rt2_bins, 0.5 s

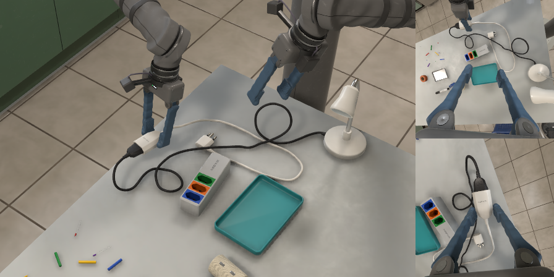R 601 -277 74, 25 -7 -97, -52 -85 -7, 42. L 609 -17 291, 2 -34 -94, -71 66 -26, 62. Camera 1643 142 1269, -66 -18 -73, -28 96 1

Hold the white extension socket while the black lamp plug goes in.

0 128 127 99 128 128 126 190 128 128 128 128 128 128 127
